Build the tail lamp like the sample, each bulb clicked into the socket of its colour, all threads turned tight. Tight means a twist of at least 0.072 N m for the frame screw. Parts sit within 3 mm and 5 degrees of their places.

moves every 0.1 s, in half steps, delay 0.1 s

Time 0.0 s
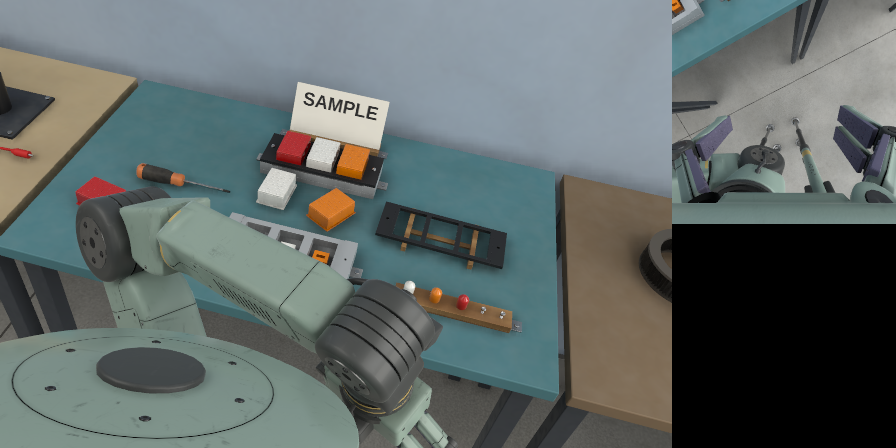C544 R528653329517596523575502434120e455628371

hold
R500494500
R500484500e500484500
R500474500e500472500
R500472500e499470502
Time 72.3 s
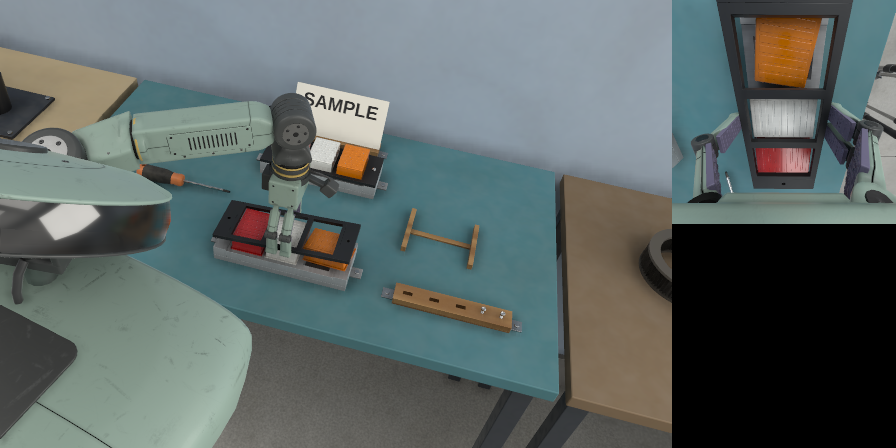C544 R498703451500600500476500403099e411654427

hold
hold
R501502503
hold
R501502503
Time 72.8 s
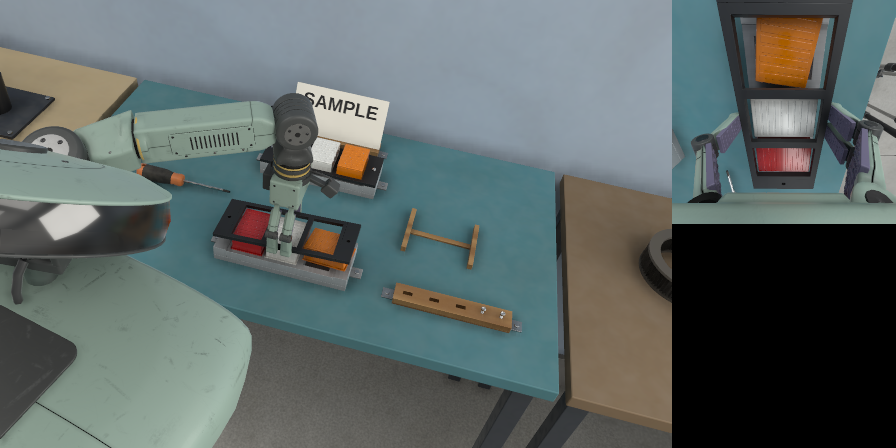C544 R498703451500600500476500403099e412654427

R497500501499500502500
R496500500
R496500499
R497500497
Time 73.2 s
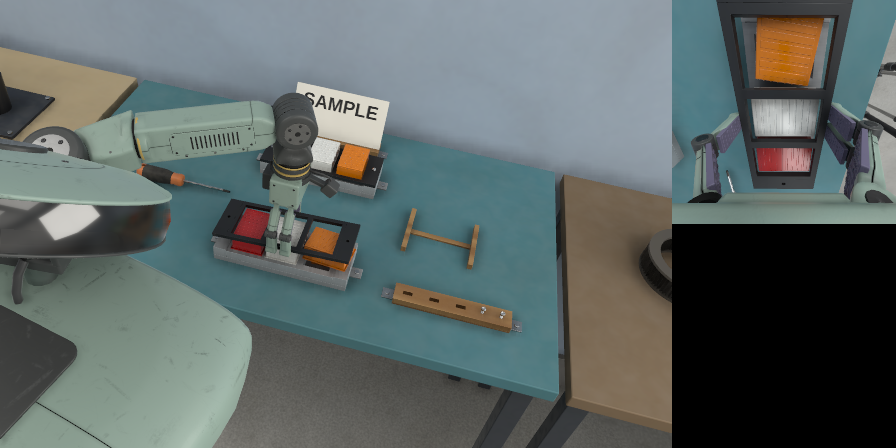C544 R498704451499600500476500403099e412654427

R500500496
R501500496
R503500497
R504500500
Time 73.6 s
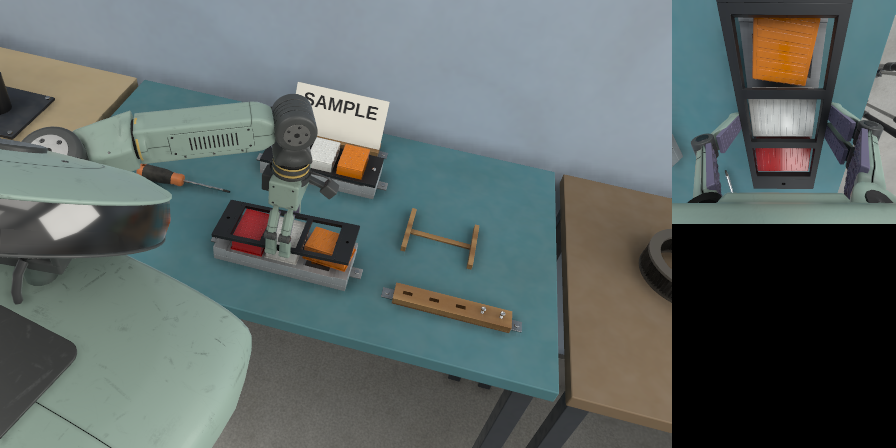C544 R498704450499600500476500403099e412654427

R504500501
R503500503
R500500504
R499500502
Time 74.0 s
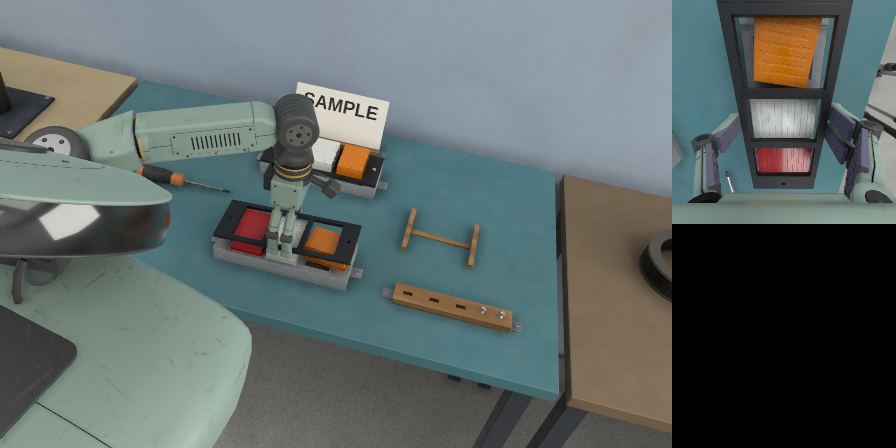C544 R498704451499600500476500403099e412654427

R496500499
hold
hold
hold
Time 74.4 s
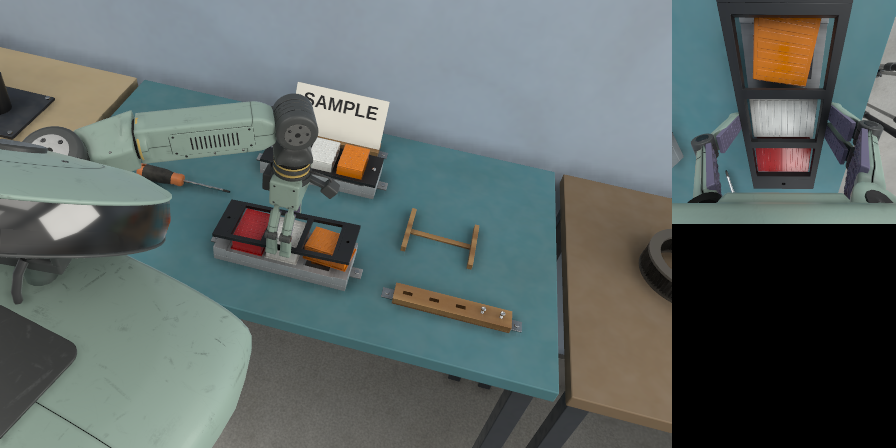C544 R498704451499600500476500403099e412654427

hold
R500504500
R500510500
R500514500
R500498500
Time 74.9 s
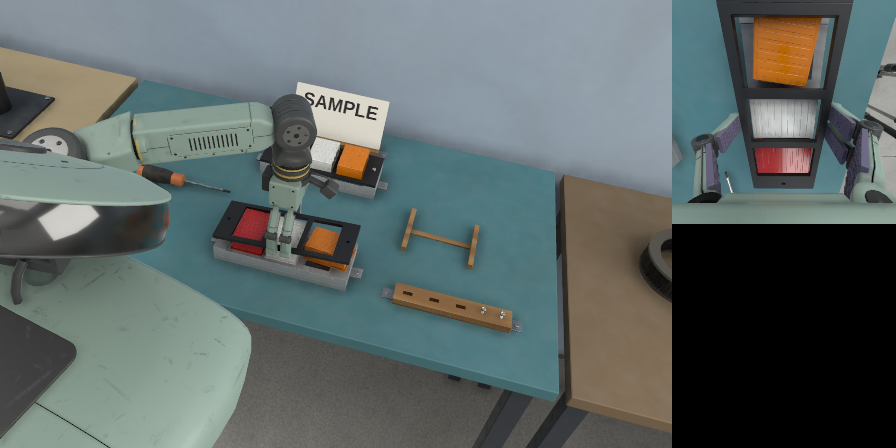C544 R498704451500600500476500403099e411655427

hold
hold
R500500500
hold
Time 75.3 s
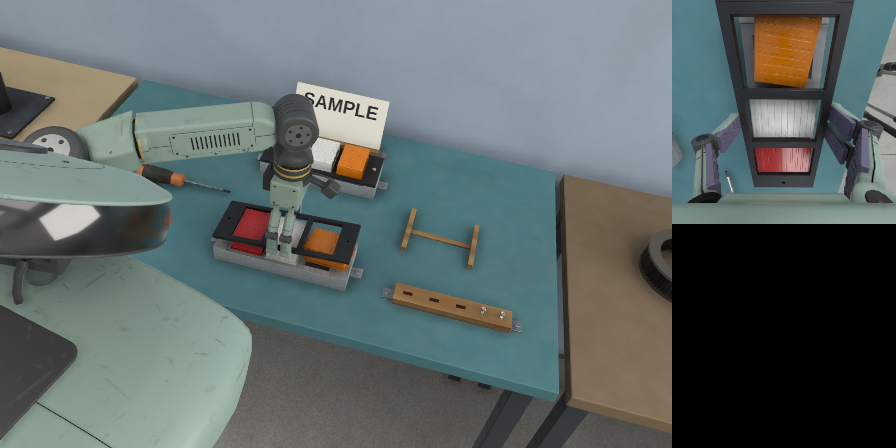C544 R498704451499600500476500403099e412654427

hold
hold
hold
R500502500
R500504500
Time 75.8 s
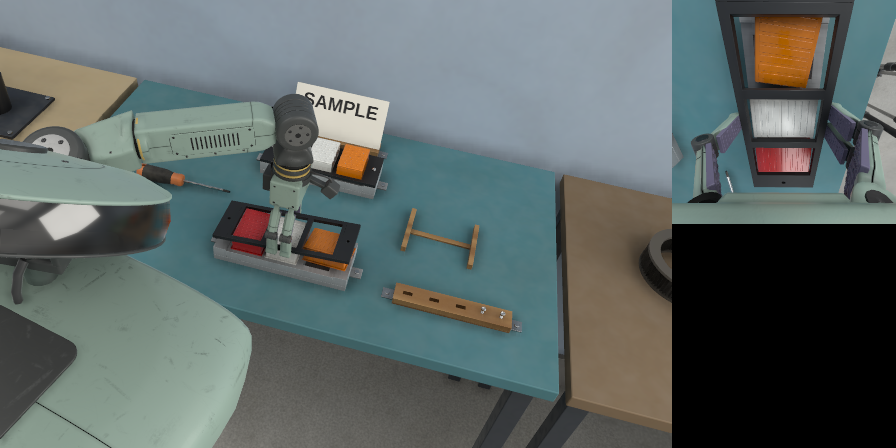C544 R498704451499600500476500403099e412654427

R500504500
R500504500
hold
hold
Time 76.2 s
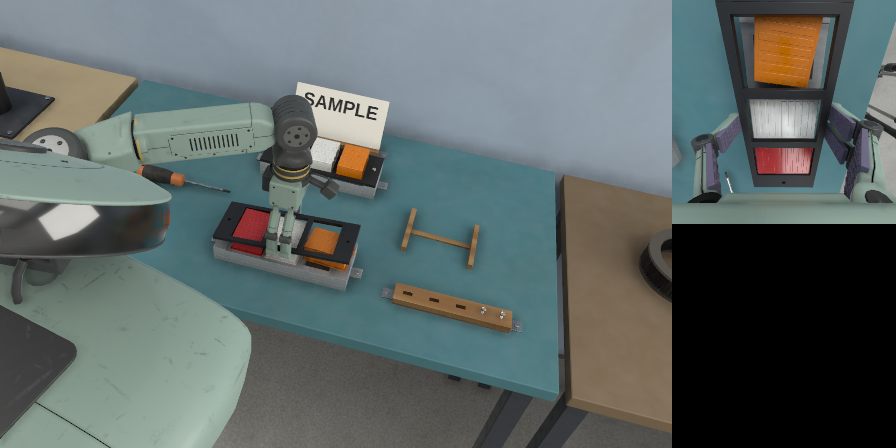C544 R498704451500600500476500403099e412655427

hold
R500504500
hold
R501504498
R500502500
hold
R498504499
hold
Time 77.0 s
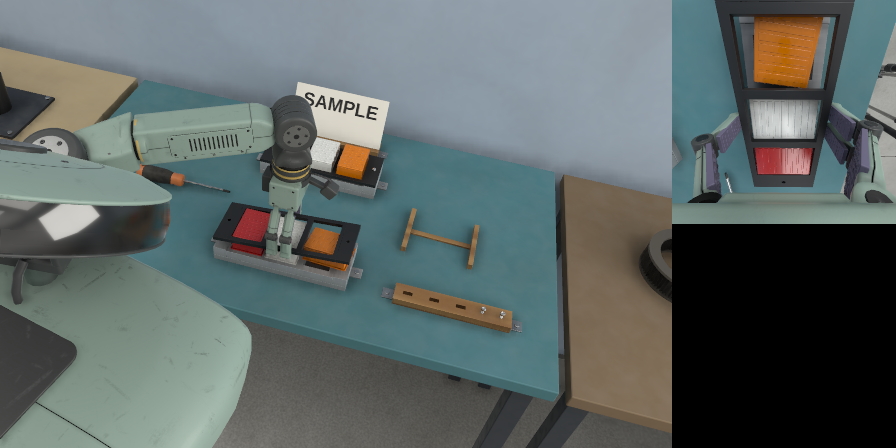C544 R498704451500600500476500403099e411655427

R500506500
hold
R500506500500500500500
R500504500501500498500
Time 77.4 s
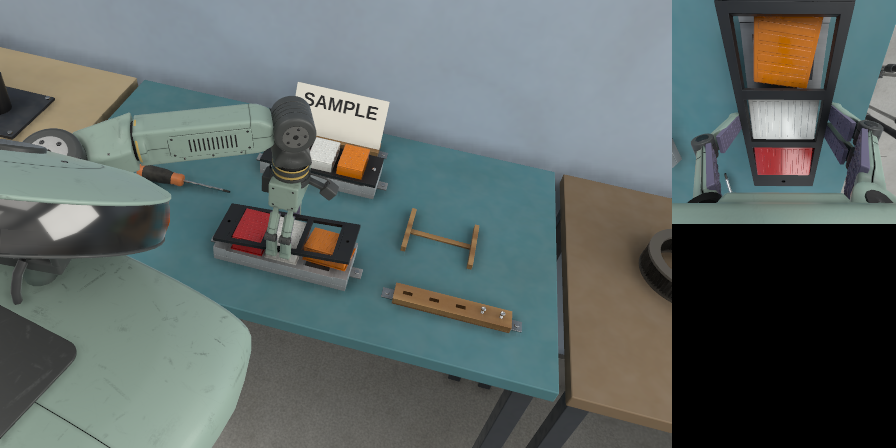C544 R498705451500600500476500403099e411655427

R500502500501500498500
R500502500501500498500
R500502500499500497500
R500502500
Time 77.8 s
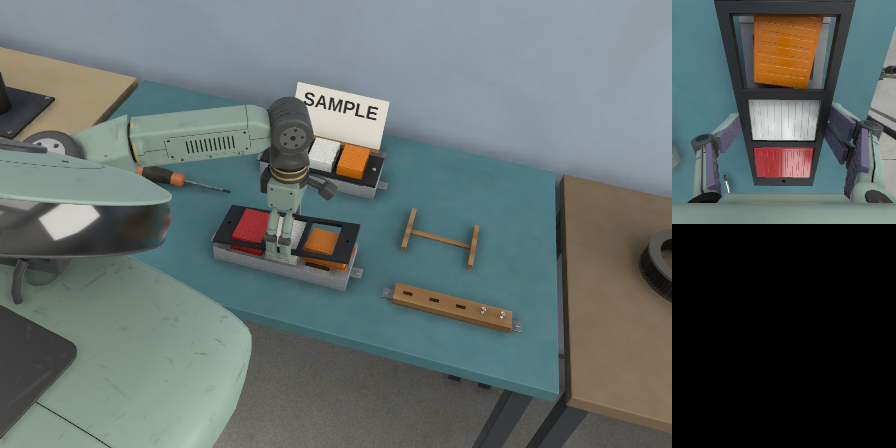C544 R498705451502600500476501403099e410656426

R502502501
R500504500
R500504500
R500506500500500500500
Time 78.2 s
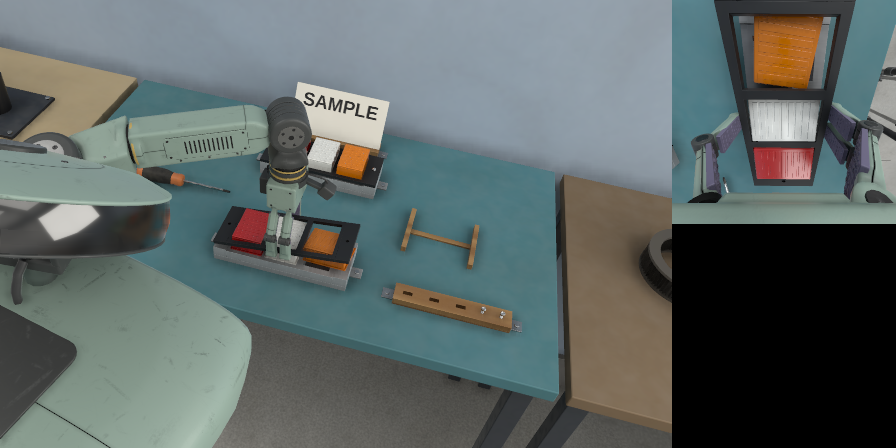C544 R498706451504600499476500403099e410657426

R500506500500500500500
R500504500500500500500
R500504500498500499500
hold
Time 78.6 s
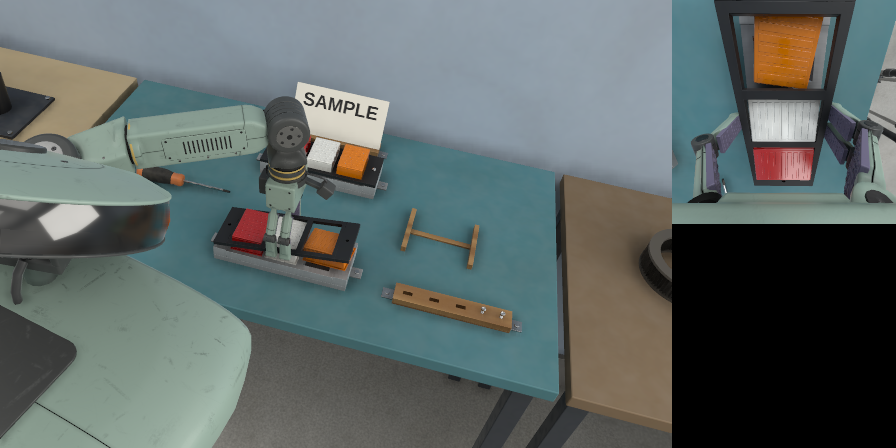C544 R498706451505600499476500403099e409657426

R500502500498500499500
hold
R500502500
R500504500500500500500
hold
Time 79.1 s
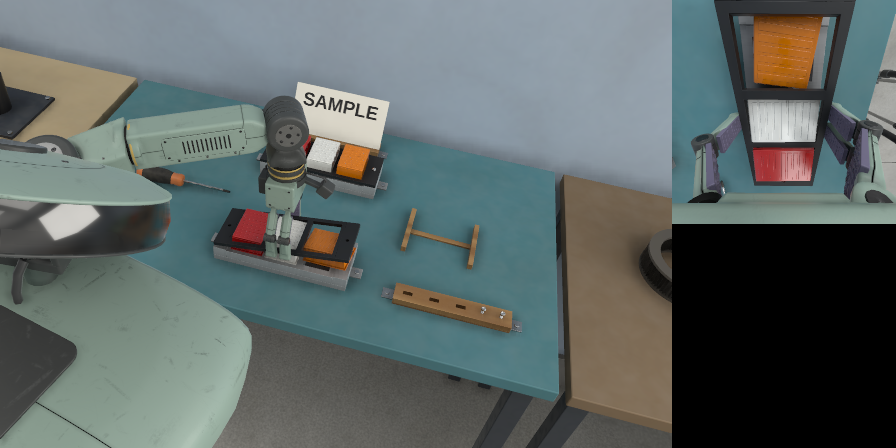C544 R498706451505600497476499403099e409658426

R500506500
R500506500500500500500
R500504500
R500504500498500499500
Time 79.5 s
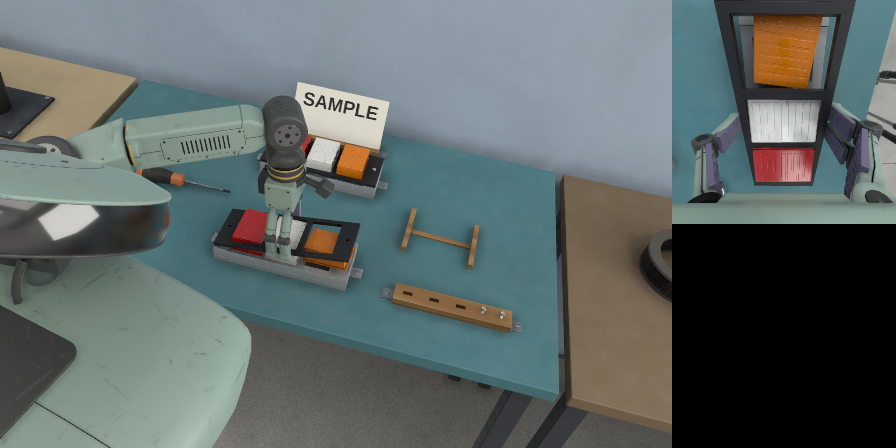C544 R498706451506600497476498403099e409659426

hold
R500500500
hold
hold
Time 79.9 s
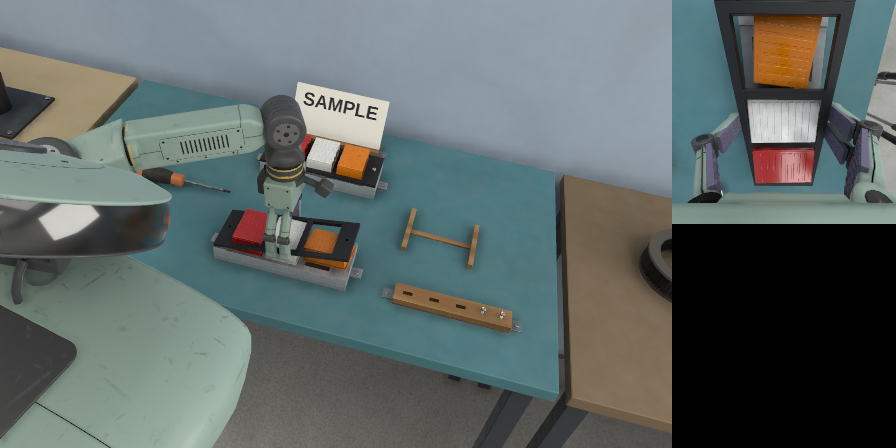C544 R498706451507600496476498403099e408659426

hold
hold
hold
R500496500501500503500
R502492501502500507500
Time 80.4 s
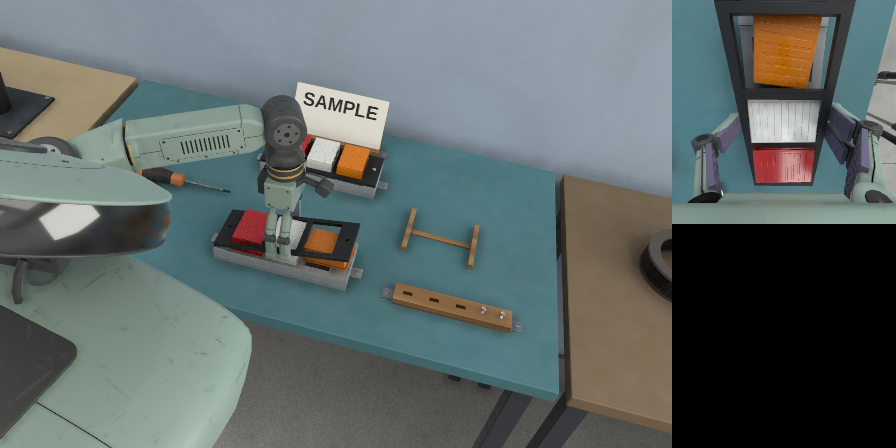C544 R498706451507600496476498403099e409659426

R502490501504500510500
R502488501504500512500
R500486500505500515500
R500482500504500517500
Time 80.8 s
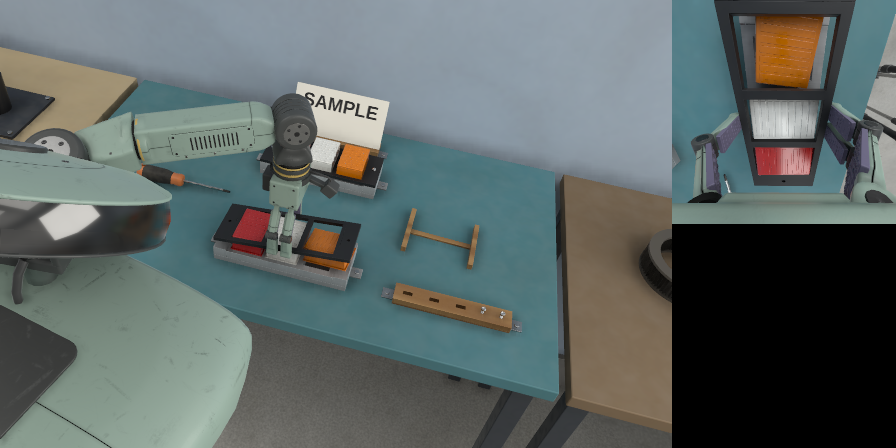C544 R498704451499600498476498403099e412655427

R500482500503500514500
R500480500503500510500
R500482500
R500486500
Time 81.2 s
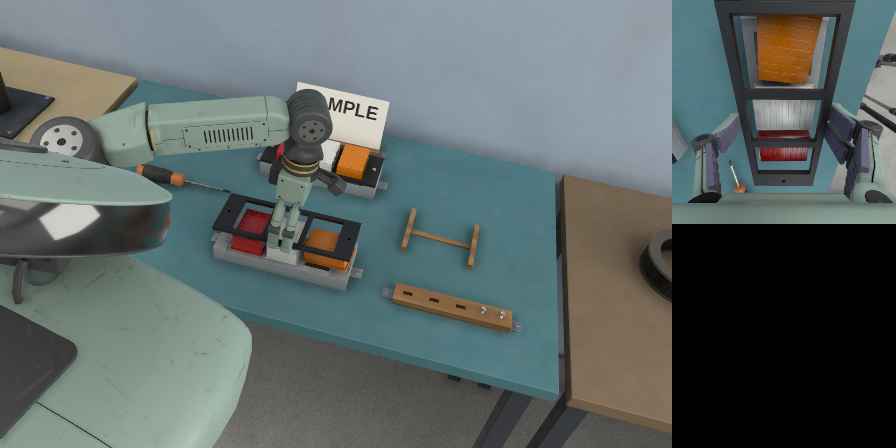C544 R498700451490600501476498403099e417650428

R500492500
R500496500
hold
hold
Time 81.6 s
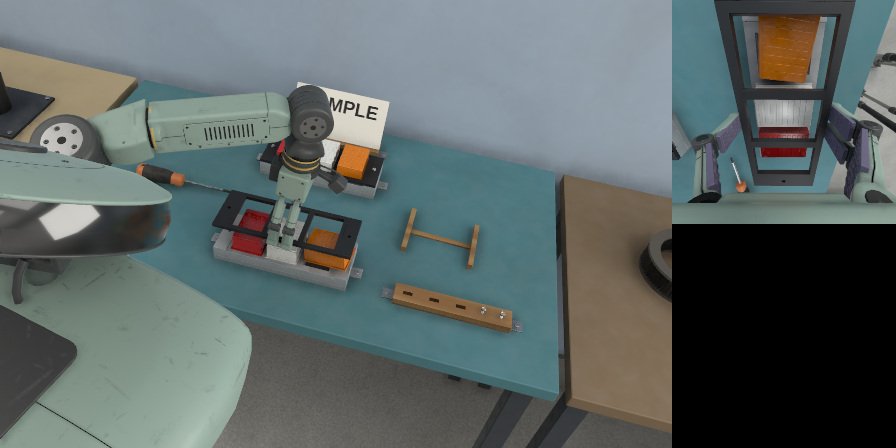C544 R498699451490600501476498403099e417649428

R512498503
R527496507
R557492514
R582488520
R604488526502502501500
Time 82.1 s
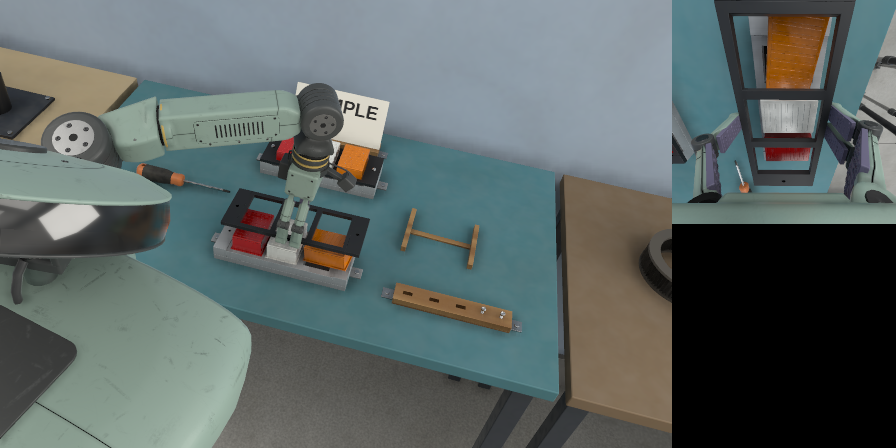C544 R504698452490600500476498403099e423648430

R619488530
R627492531503504499500
R630494530
R629500532
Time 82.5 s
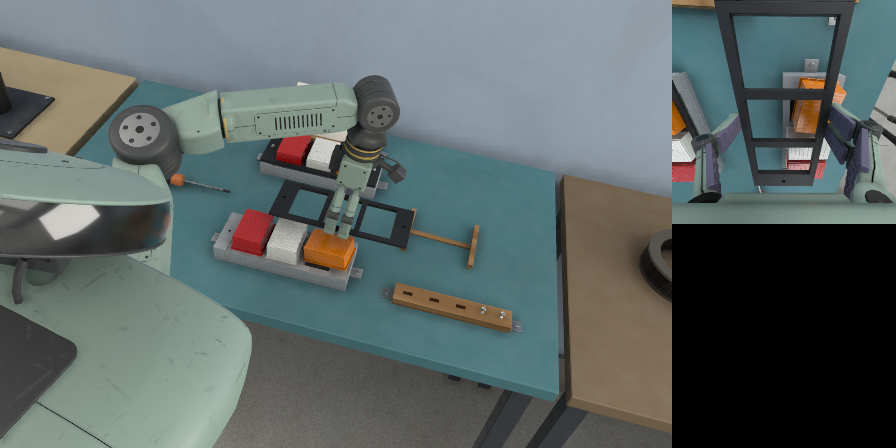C544 R527696458489599500475498403099e446647435

R627506531503502497500
R626516531
R624528530
R616548529504502500500
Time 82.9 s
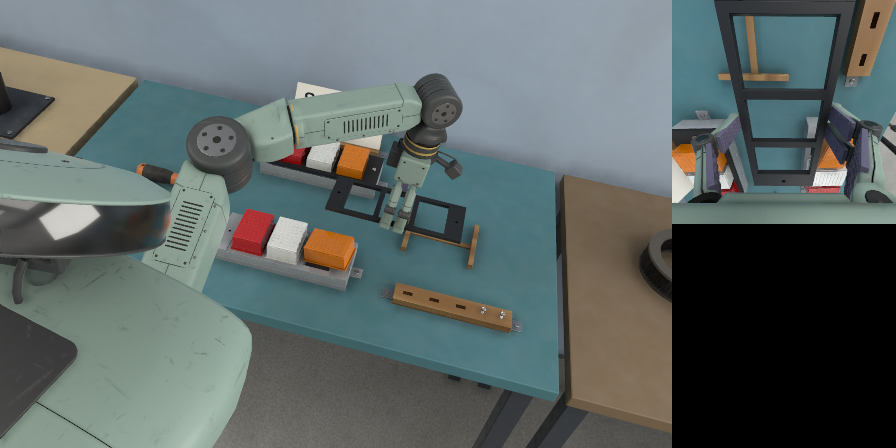C544 R553697464490600501474498403099e474651435

R597564526
R568572518
R535570510503502499500
R513554505
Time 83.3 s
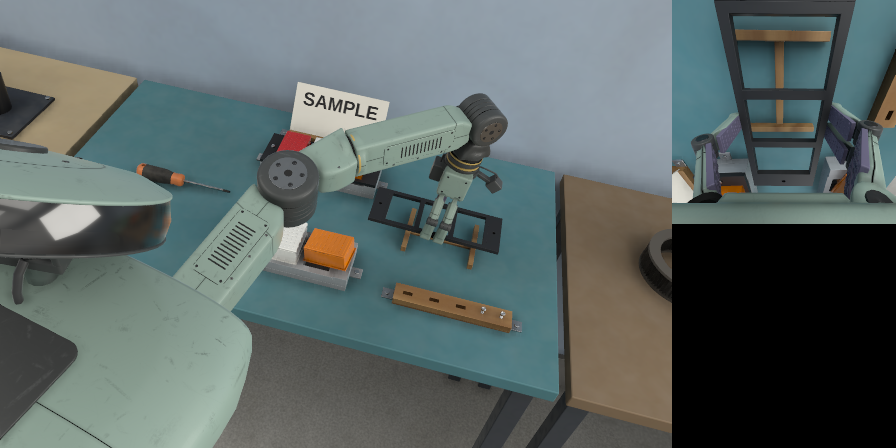C544 R573708469489599502473499404099e499659428

R504538501
R500518500
hold
hold
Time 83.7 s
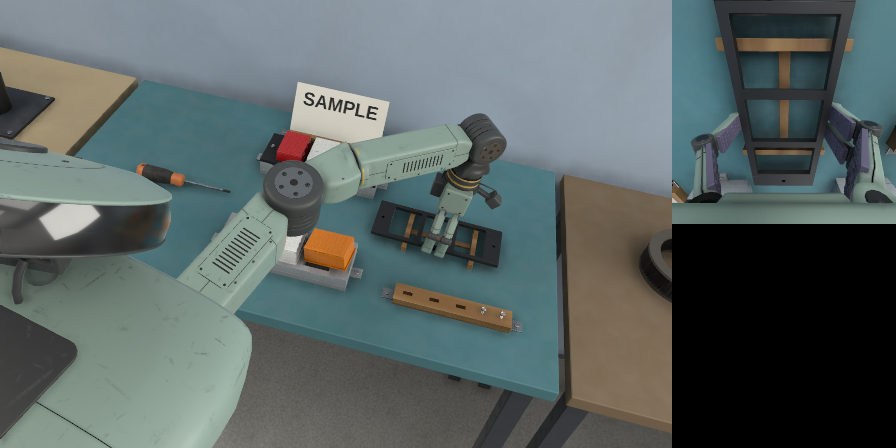C544 R574717469490599503472500404099e499663429

hold
R499500502500500500515
hold
hold
hold
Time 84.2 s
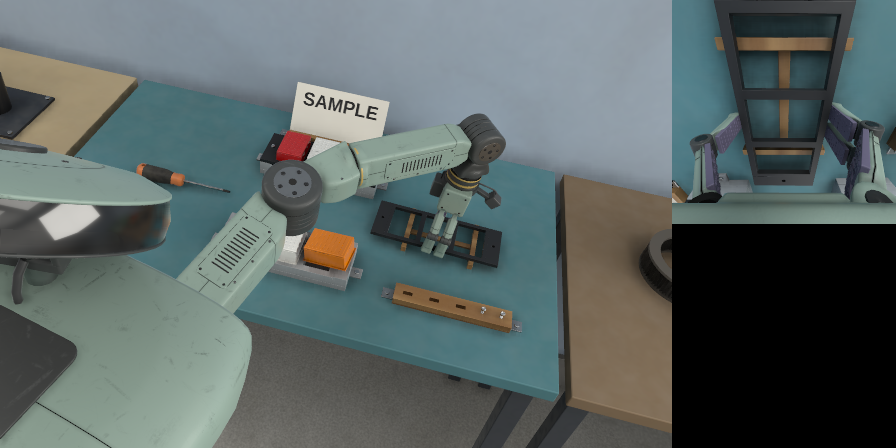C544 R574717470490599503472500404103e499663429

hold
hold
R501498498
R503490499
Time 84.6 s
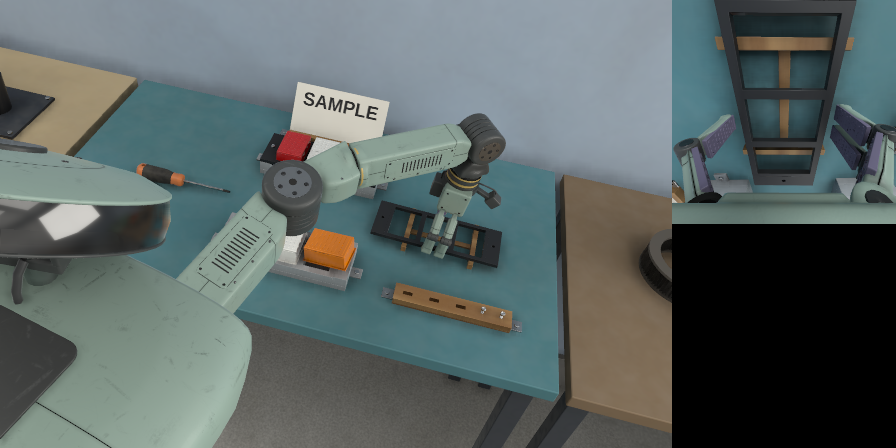C544 R574717470490599503472500404114e499663429

R503480499
R503470499
R497458497501500498500
R490442494505500493500
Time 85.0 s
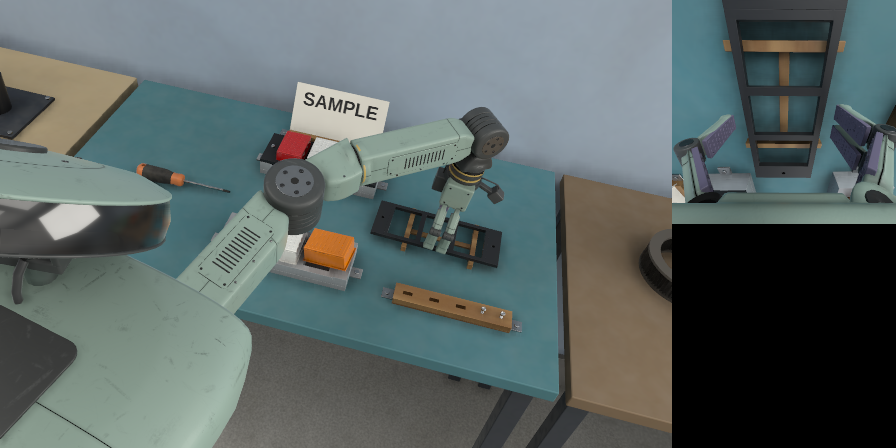C544 R575712469490599503472500404114e500662428

R470434490511502487500
R448438484517504483500
R431446479519504480500
R414456472516504476500
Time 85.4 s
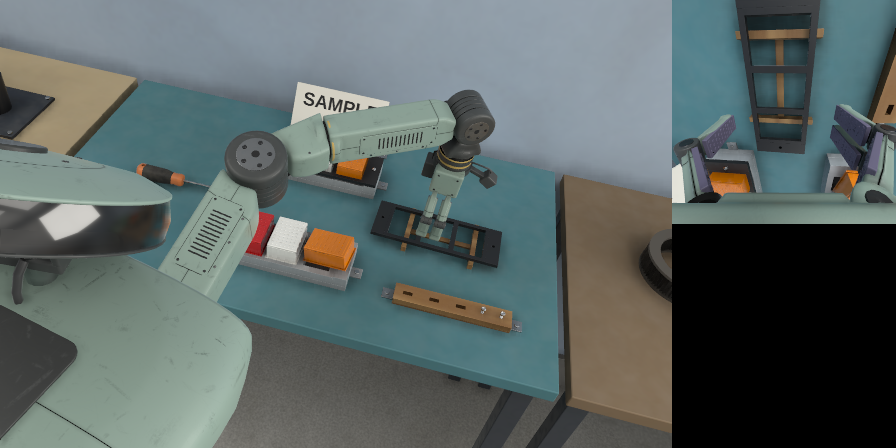C544 R567700467500599513471512405114e485653432

R395460467513506473500e321492523
R382468462506506474500e320522515
R379476463499506476500
R378486460487508480500
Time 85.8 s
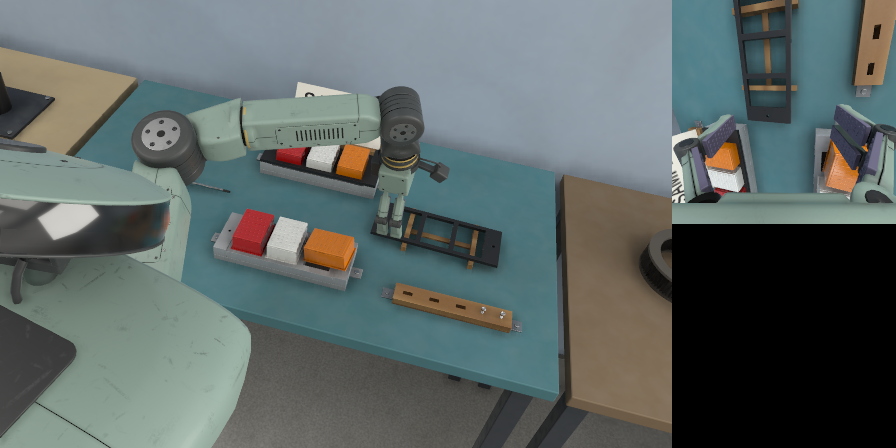C544 R546692460518596521471525408114e451650437

R377492458476508484500
R384502461468510489500e382542472
R398510464464510494500e405544473
R424518470465508495500e436544481
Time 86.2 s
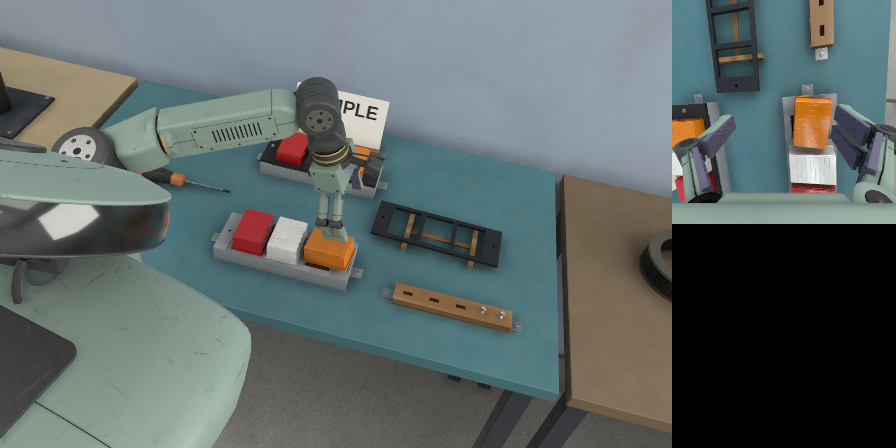C544 R522691452530595504468514406114e421658433

R453526477473506498500
R479528487485504500500
R496524494493502502500
R503514497
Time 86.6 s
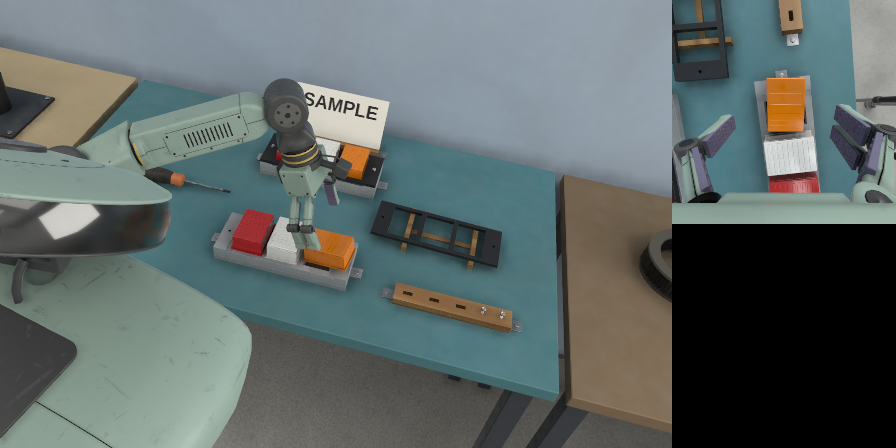C544 R513696448531594489465501407114e412665430

hold
hold
hold
R503508499500500500460
R505520498500498500460
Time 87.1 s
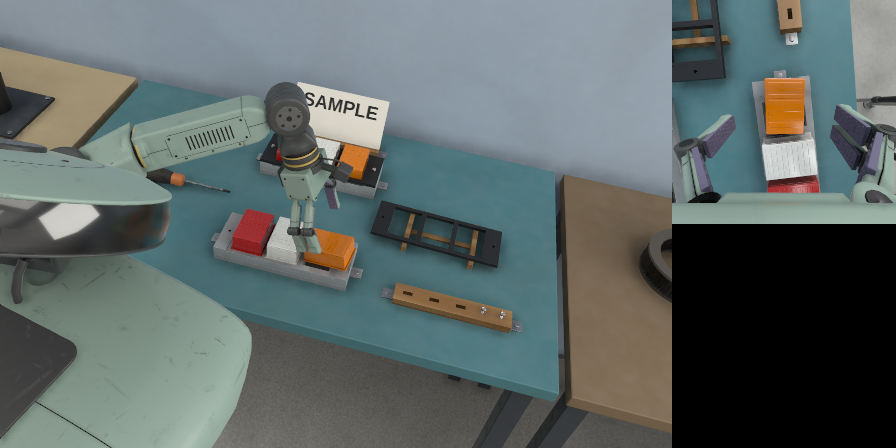C544 R514697447531594488464500407114e412666430

R510534496500498500460
R515542495500498500463
R513538494
R510528497
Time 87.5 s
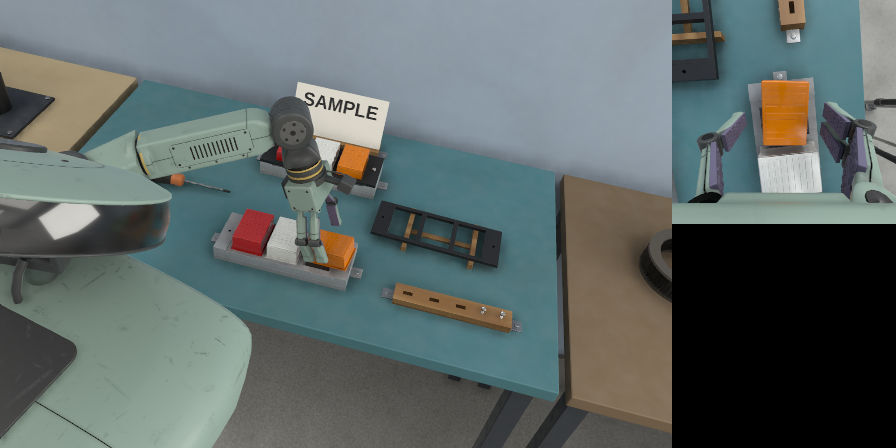C544 R516704446531594488466500406089e413669431

R505514498
R500504500502500501500
hold
hold
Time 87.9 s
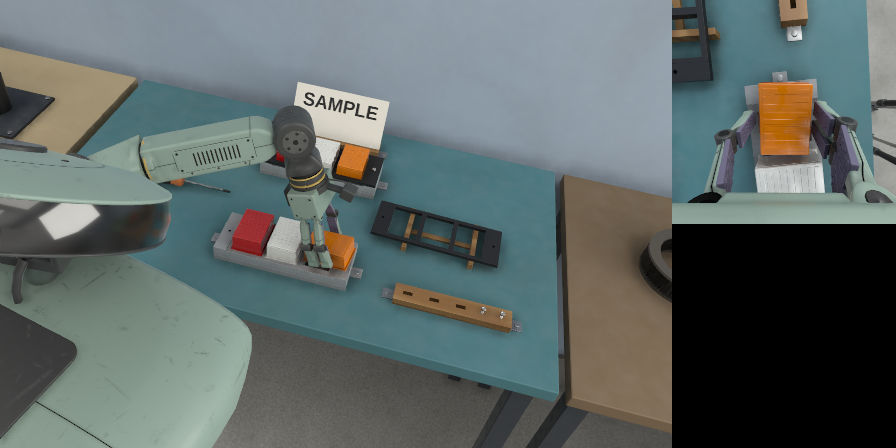C544 R517707446531595489466500406072e413671431

R500500500500500500479
hold
hold
hold
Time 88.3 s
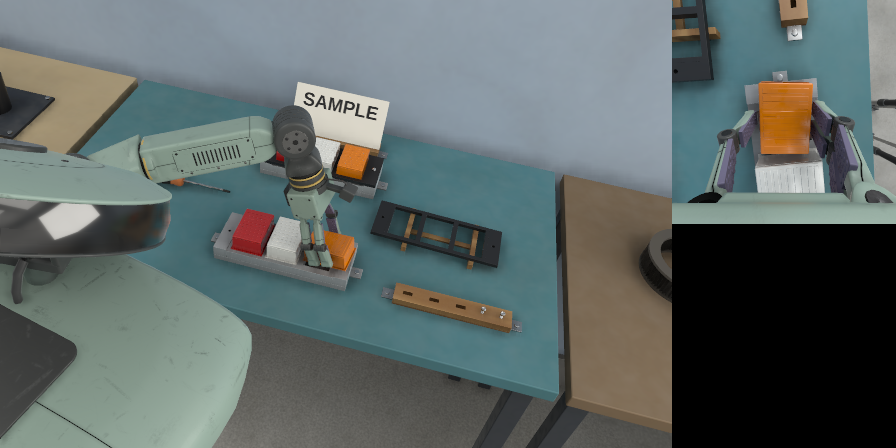C544 R517707446531595489466500406065e413670431

hold
hold
R500498500
R500492500
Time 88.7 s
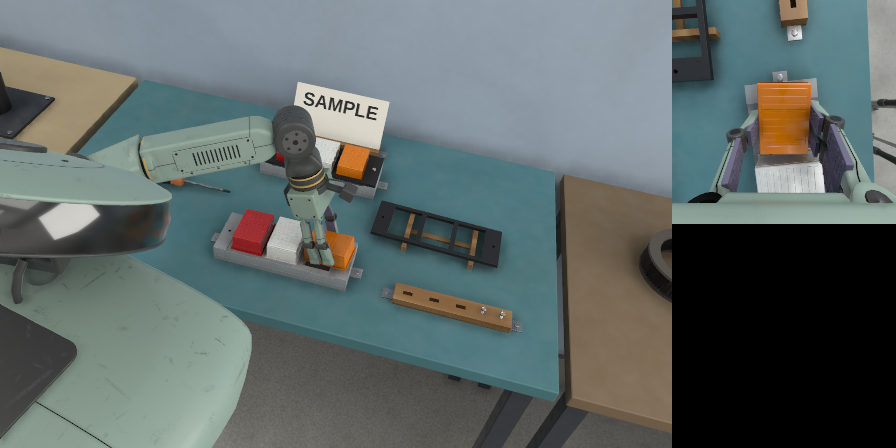C544 R517707446531595489466500406055e413670431

R500482500
R500470500
R500460500
R503450499
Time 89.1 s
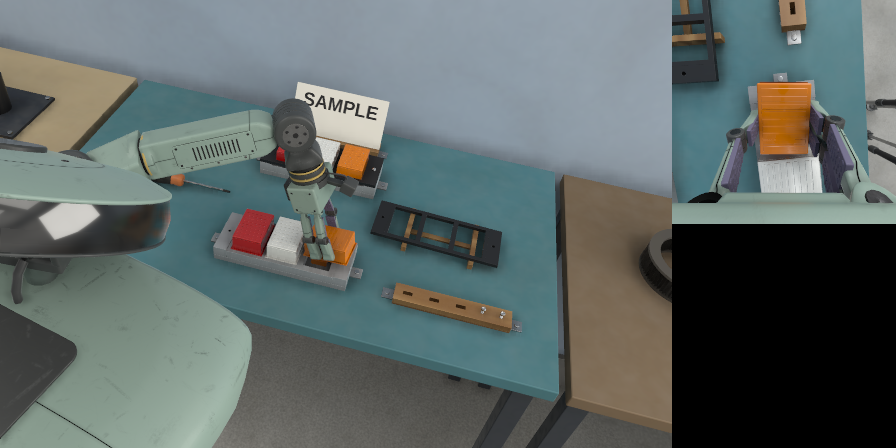C544 R517703446531595489466500406055e413669431

R501446503
R500454517499500502500
R500468537501500503500
R502484565502500505500
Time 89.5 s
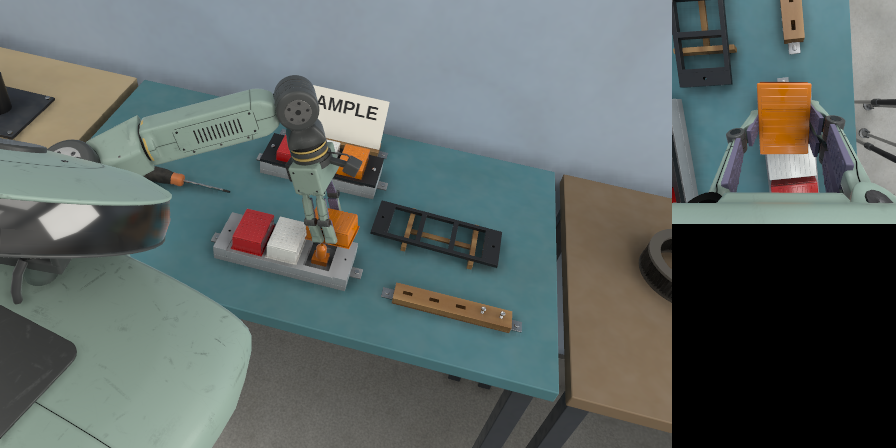C544 R517693448530595489466500406055e415663431

R503500589503500508500
R502522608504500510500
R504542605504500510500
R502562587505500509500
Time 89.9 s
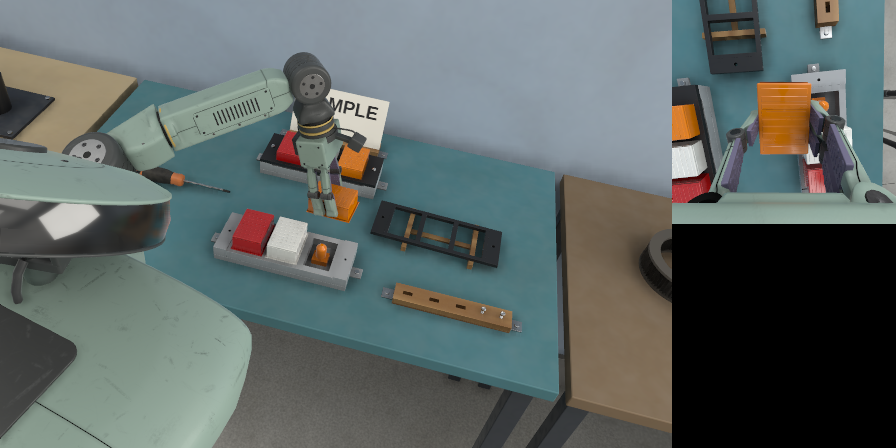C544 R517694467524596490465499406055e423661434

R501574567504500506500
R501570541
R502554518502498501500
R500534504
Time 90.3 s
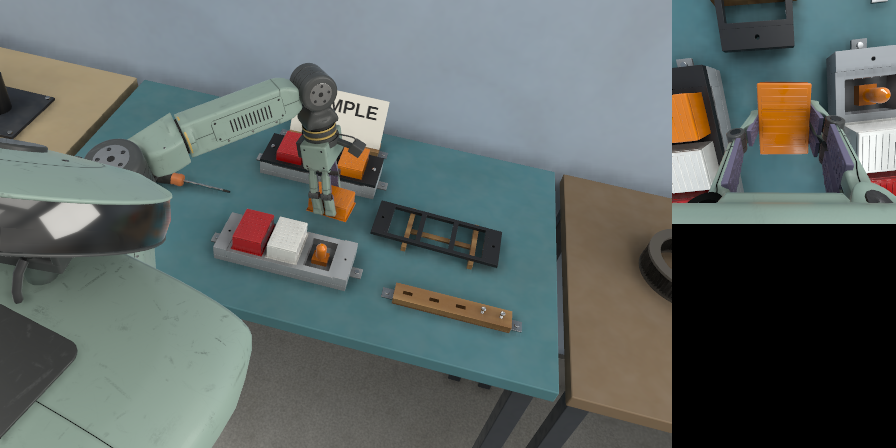C544 R518708479521597491465499406055e430666437

R500520500502500501500
R500510500
hold
hold
